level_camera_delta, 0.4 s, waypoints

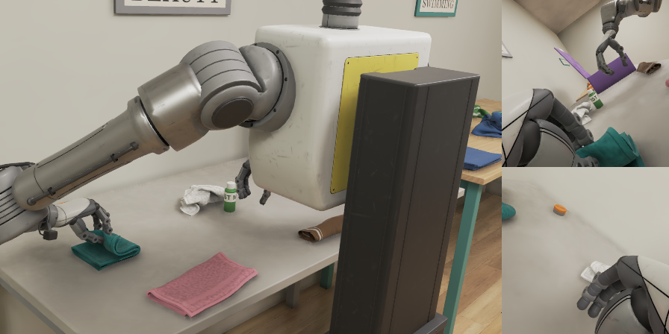R 42 559 1455, -9 99 -6, -86 -5 51, 44, tips 14 21 134, 25 81 135, 6 81 135, -11 81 132. L -324 611 1258, 38 84 39, -51 55 -66, 3, tips 18 -45 133, 25 -64 136, 7 -64 136, -12 -56 131. Base. Camera 667, 2 31 95, 100 -7 0

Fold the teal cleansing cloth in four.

R500500500500500500499t501500500i500499500r500499500 L497515496511498492497t501484493i498515495m499509496r500499500
